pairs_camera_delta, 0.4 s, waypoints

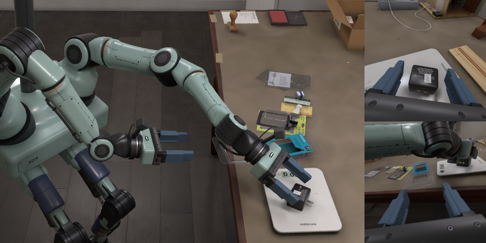R 7 66 1415, 96 2 29, 21 62 -76, 64. L 293 167 1347, 76 65 -5, -50 54 -67, 78. Camera 1034, 2 -78 -63

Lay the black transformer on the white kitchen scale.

R: position x=+0 y=+0 z=+0 rotation rx=+0.0 ry=+0.1 rz=+0.1 | L: position x=-40 y=-45 z=-7 rotation rx=+0.0 ry=+0.0 rz=+0.1
